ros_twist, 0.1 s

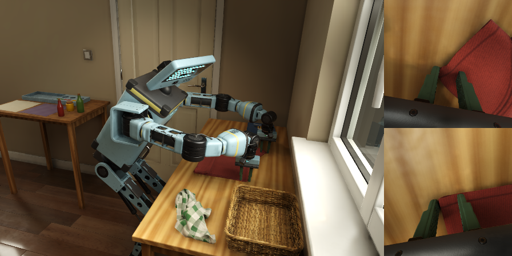R 608 -129 786, 0 0 -100, -100 -2 0, 31. L 693 227 785, 0 0 -100, -100 1 0, 29. Base. Camera 641 -1340 1508, -23 90 -37, 97 26 3

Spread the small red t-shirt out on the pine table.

right_twist: {linear: {x: -0.002, y: -0.001, z: -0.007}, angular: {x: 0.00, y: 0.00, z: 0.00}}
right_gripper: {position: 0.031}
left_twist: {linear: {x: -0.003, y: -0.002, z: -0.009}, angular: {x: 0.00, y: 0.00, z: 0.00}}
left_gripper: {position: 0.029}
cmd_vel: {linear: {x: 0.000, y: 0.000}, angular: {z: 0.00}}
